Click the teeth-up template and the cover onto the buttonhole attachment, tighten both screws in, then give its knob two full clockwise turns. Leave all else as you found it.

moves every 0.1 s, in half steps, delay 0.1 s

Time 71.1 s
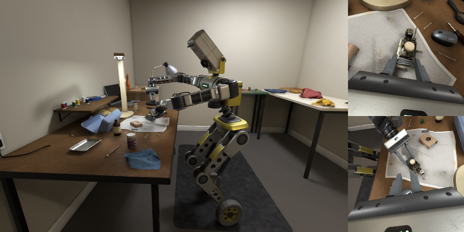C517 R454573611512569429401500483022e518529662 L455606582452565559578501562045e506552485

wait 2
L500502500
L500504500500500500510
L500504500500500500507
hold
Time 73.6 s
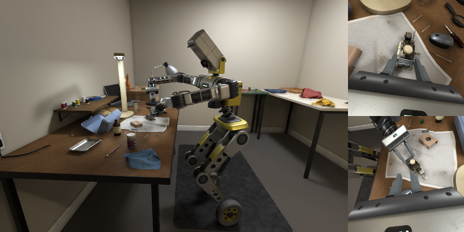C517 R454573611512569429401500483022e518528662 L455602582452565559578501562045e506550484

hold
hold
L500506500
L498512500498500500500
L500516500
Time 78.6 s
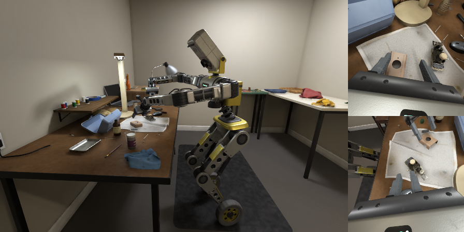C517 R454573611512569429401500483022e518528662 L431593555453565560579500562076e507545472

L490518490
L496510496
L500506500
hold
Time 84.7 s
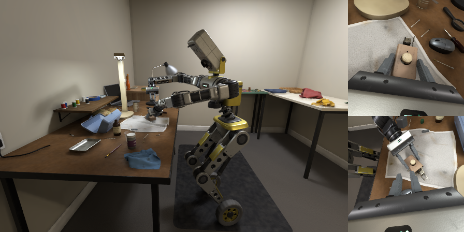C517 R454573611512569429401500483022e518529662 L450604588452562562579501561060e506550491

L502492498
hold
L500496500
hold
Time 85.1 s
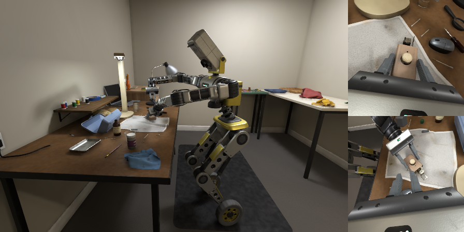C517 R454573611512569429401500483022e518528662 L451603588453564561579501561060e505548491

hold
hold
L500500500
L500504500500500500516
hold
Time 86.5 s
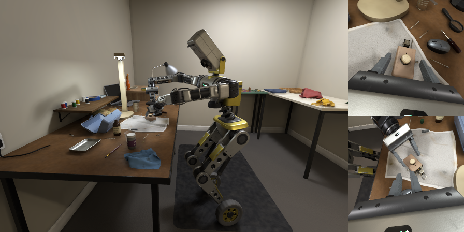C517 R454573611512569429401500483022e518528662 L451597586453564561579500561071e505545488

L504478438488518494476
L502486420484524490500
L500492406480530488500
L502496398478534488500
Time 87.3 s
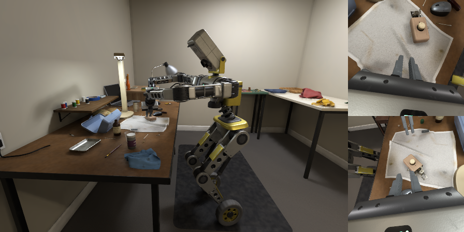C517 R454573611512569429401500483022e518528662 L452591549485583553597501526016e508537466

L500508390474536498500
L500510390474536498500
L502514390474536500500
L502514390474534502500
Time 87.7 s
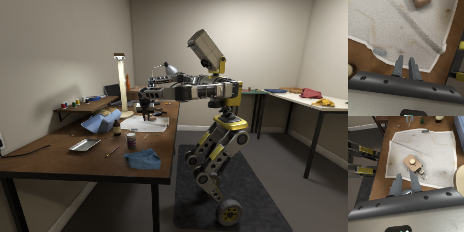C517 R454573611512569429401500483022e518528662 L452593525500592538600500499016e510536461

L500516390472534504500
L500516390474536506500
L502520394476534506500
L502520400476532508500
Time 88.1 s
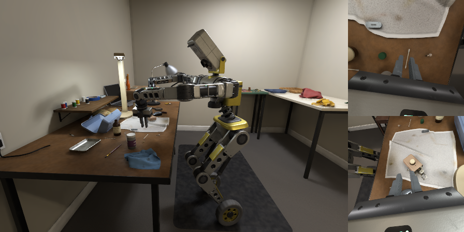C517 R454573611512569429401500483022e518528662 L453596501505598519596501472016e512534456

L500522412478528508500
L500524426484524506500
L500524448490518504500e510500484
L500522470492510504500
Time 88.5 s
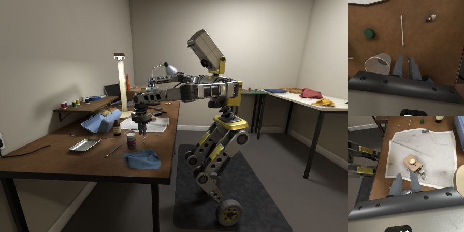C517 R454573611512569429401500483022e518528662 L453601482502600503588500452016e516534450

L500518486496504502500
L500514494
L500506498
hold
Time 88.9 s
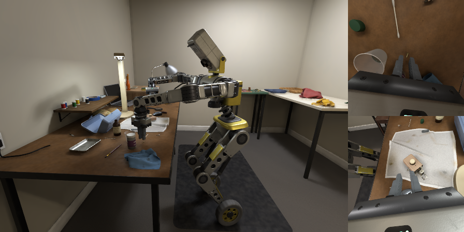C517 R454573611512569429401500483022e518528662 L453605477500600500585500448016e517535449

hold
L500506498
L500516496500500502500
L500524494
L500528494
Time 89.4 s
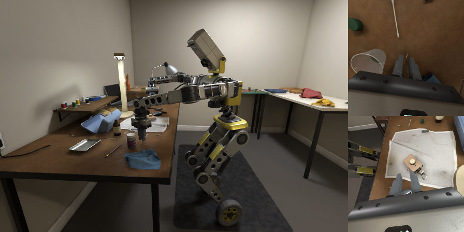C517 R454573611512569429401500483022e518528662 L453607477500600500585500448016e517535448

L500522498
L500514500
L500506500
hold
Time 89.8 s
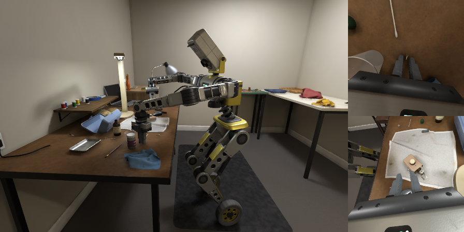C517 R454573611512569429401500483022e518528662 L453611476500600500586500448016e517538448

L500506500500500500484
hold
hold
hold
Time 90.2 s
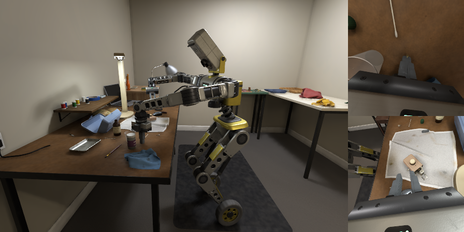C517 R454573611512569429401500483022e518528662 L453611476500600500585501448000e517538449

hold
hold
hold
R498498490 L502500500
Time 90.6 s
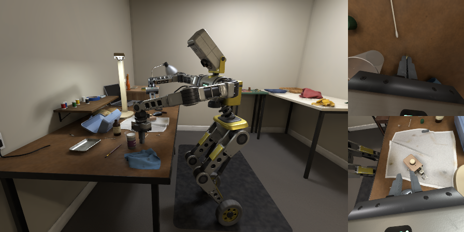C517 R454573611512569429401500483022e518528662 L452611476499600500585501448001e517538449

R496496478502500500494 L502494502500498498500
R492496458506498502500 L500482514502496498500
R490498444508498502500 L500470528504494498500
R488502430508500502500 L500466548508490496500
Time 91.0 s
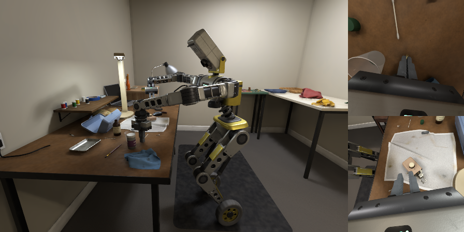C517 R453573605512571431402500482016e516527661 L453609478500600501587500450001e517537449

R486510424508500502500 L498464566514486494500
R488518428508498502500 L498462582516484492500
R492522438508500502500 L498462592518480492500
R496524454 L498462602522478492500
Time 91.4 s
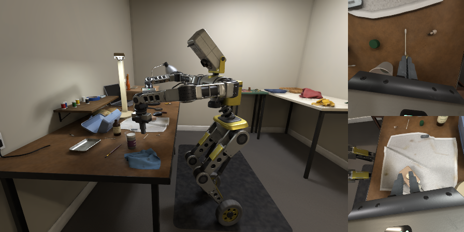C517 R450575589512576436402500481016e509526655 L453601494505599511592500460001e514535453

R500526468 L498464608524478492500
R502520480 L498466614524476494500
R502512488 L499466616524476494500e486496536
R500506496e498494496 L501468618526476496500e488498538
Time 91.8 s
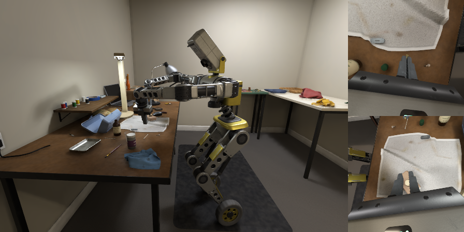C517 R450580583512577437402500482016e506526652 L452593518506595529597501477001e510535462

R500502500e496494496 L499470618526474496500e488502536
L499472620526474498500
L499476620526476500500
L499480618526476500500
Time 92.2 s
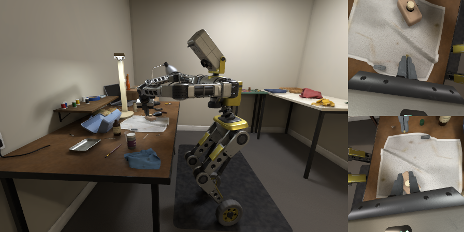C517 R450580582512577437402500482016e506526652 L452586544502588548600501496001e507535470

L498484612526476502500
L498490600522478502500
L498496588518482502500
L496502566514488502500
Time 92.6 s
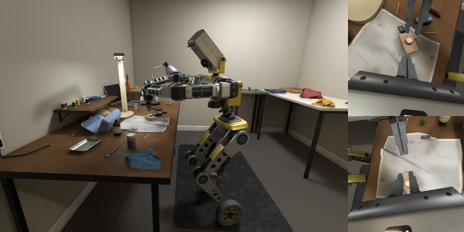C517 R450580582512577437402500482016e506526652 L452583567492578562599500513001e505537479

L496508546510492502500
L498510526
L500508514
L498504504
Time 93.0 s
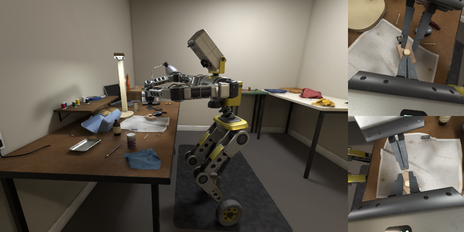C517 R450580582512577437402500482016e506526652 L452585576488574566598500518001e505540485

hold
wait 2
R500502498
R500504496500498500500
R502508492
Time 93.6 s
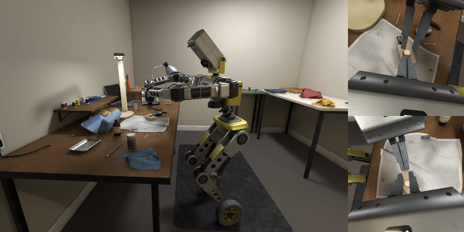C517 R450581582511576437402500482016e506526652 L451585577488574566598500518001e505540486

R502510492
R502512492
R502510492
R502508494
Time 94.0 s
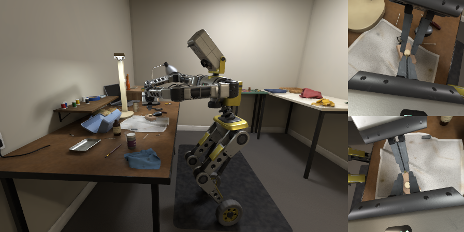C517 R450583581512576437402500481016e505526651 L451585577488574566598500518001e504540485

R500504496
hold
R500500500
R500500500498500500484
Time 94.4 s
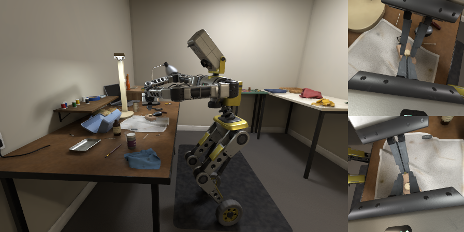C517 R451584580512576437402500481016e504527651 L451585577488574566598500518001e504540485

hold
hold
hold
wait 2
L500502500500498500518
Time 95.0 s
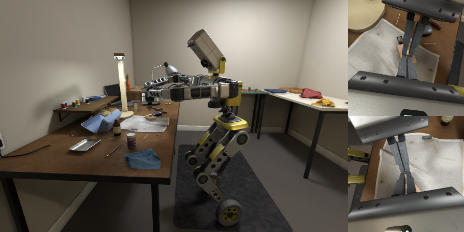C517 R451584580512576436402500481005e505527651 L451585577488574566598500518001e504540485

hold
L500500500
hold
L500498498
L502494494
R500500502504500500500 L504492492502498502500
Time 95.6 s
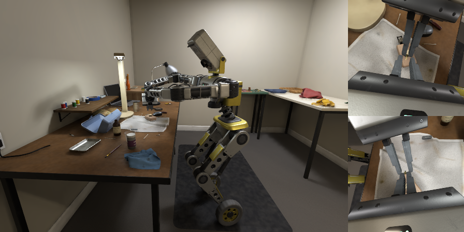C517 R450584580512576436402500481005e505527651 L451585577487574566598500519019e505540485

R498500506508496502500 L504492490506494502500
R498502508514490504500 L508498488512488504540
R496506514522484506500 L512508492520480506540
R494506516524482508500 L514516496522478506540
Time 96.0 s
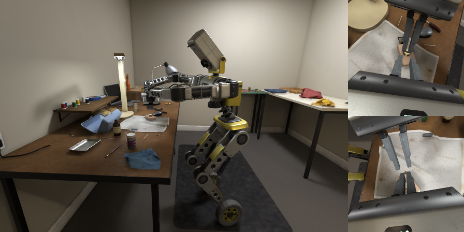C517 R450584581513580441402500478005e504526650 L452584574483571568597501524031e505539479

R494506514520486506500 L512518500520480508518
R496506514518488506500 L510518504518482508500e504488480
R496506512518488506500 L510518504516484506500e502488488
R496504510516488506500e492484486 L512518504516484506500e506520486
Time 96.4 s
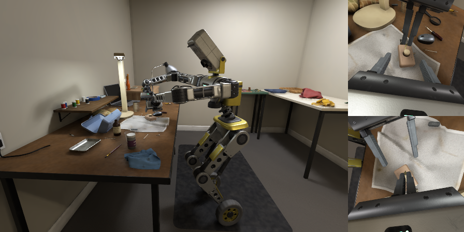C517 R449585584515589456406499467005e501523646 L455588574468559574592502539077e507540472

R496506512518488508500 L514522506516484506500e516576482
R494508516522484510500 L512526506518482508500
R494510516522482510500 L508526504518478510500
R494512518526482512500 L504524504518478512500
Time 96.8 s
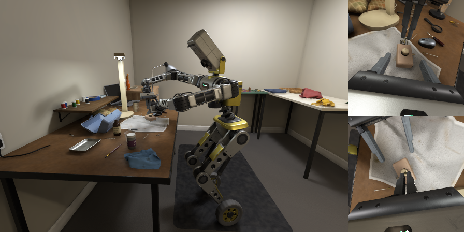C517 R448586587513595471410499457005e499520643 L458592576456547577587500549077e510554468

R494518522530478518500 L502526506516482512500
R492520522528476518500 L502522506510488508500
R494520518522482514500 L500514506504494504500e528546516
R496516512516488510500 L498508504502496502500
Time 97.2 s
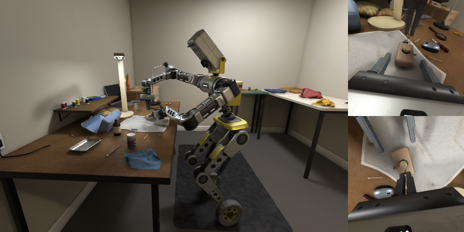C517 R447590591505600492418500443005e498517640 L459598577443535574580500561077e521576470

R498512506508492506500
R498508502504496504500
hold
hold
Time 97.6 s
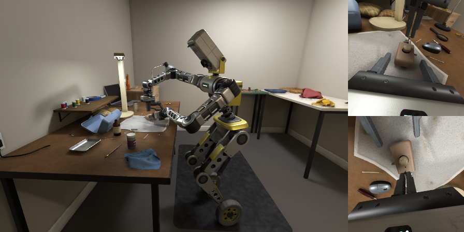C517 R446593593500600500422500438005e497517639 L459599577442534574578500562077e523580472

hold
R500502502 L498502502
R500504500 L494506504500502500500e502504508
R500508500500502498500 L490512510e502508514
R500510500 L490516512e502510520
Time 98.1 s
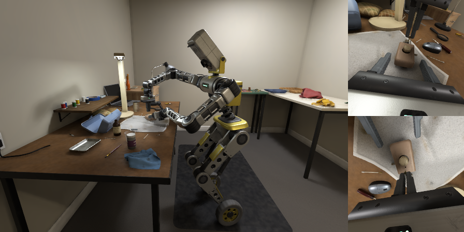C517 R446593593500600501422500438005e497517639 L458599577442534574579500562077e523580473

R502512500498502500500 L490518514e502510520
R502510500 L490516514e502508520
R502508500 L492514510e504508518
R500506498 L494508506e504508512
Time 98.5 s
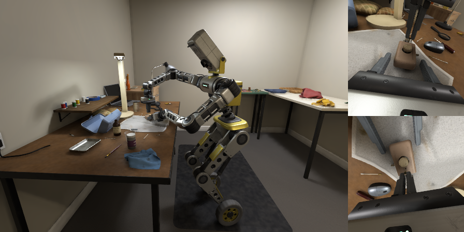C517 R446596593500600500421500439005e497518639 L456603580442534574579500561077e523582477

L496504502e502506506
Le502502502
hold
L502500500500500500467
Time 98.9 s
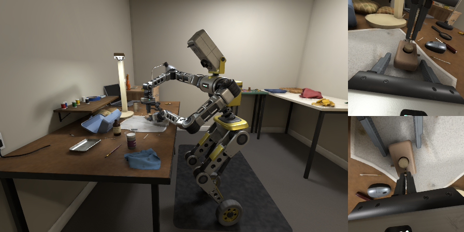C517 R446596593500600500421500439005e497518639 L455604581442534574579500561077e524583479

hold
L500500500
hold
hold
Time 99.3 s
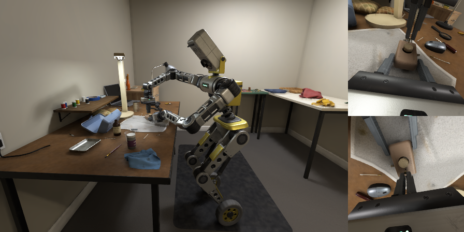C517 R446596593500600500421500439005e497518639 L455604581442534574579500561060e524584479

hold
R498504500508500486500
R498508498514500474500
R498510496512500478500
R500508498508500488500
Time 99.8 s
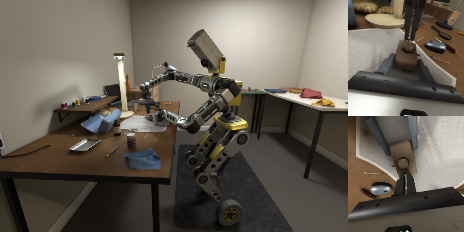C517 R446598592512599506422513439005e493519634 L455604581443534574579500561060e524583479

R500506500
R498504500502500498500
R498504500
R498502498
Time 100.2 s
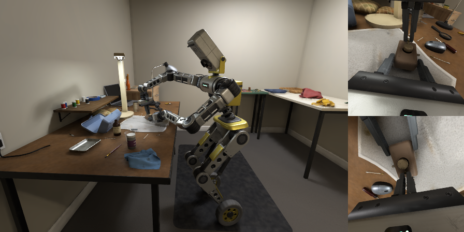C517 R446599592516598509422518440005e491521630 L455604581442534574579500561060e524583479

R498502498
R498504498
hold
R500504500
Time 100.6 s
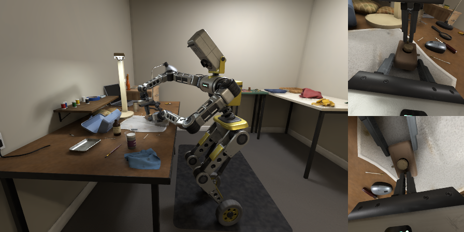C517 R446599592516598509422518440005e491521629 L455604581442534574579500561060e524584479

hold
hold
L500500500
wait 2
R500502500
R500506502
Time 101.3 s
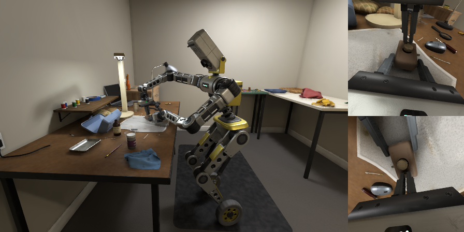C517 R446600592516598509422518440005e491521629 L455604581442534574579500561060e524584479

R500508502
R500508500
R500506500496500506500
R500504500490500512500
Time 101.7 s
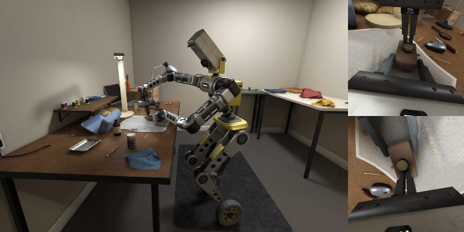C517 R446601592516598508422517440005e491522629 L455604581442534574579500561060e524583479

R500504500488500514500
R500504500488500514500
R500504500490500514500
R500504500490500512500e516510530
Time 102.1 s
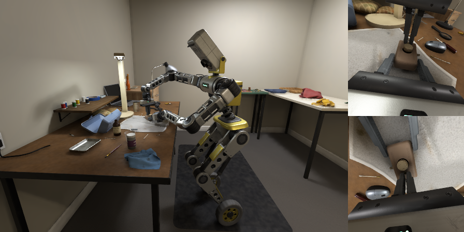C517 R446601592505600500421504439005e494521636 L455604581442534574579500561060e524583479

hold
R500500500500500500500
R500500500502500498500
hold
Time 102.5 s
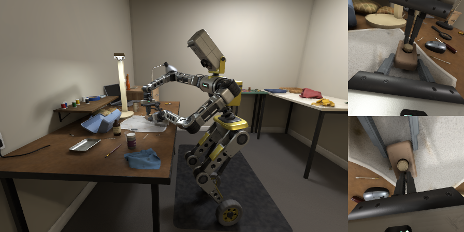C517 R446601592502600498421500439005e496523639 L455604581442534574579500561060e524584479

hold
hold
R502502502502538500500
R506502502502574498500
R506500502502586498500
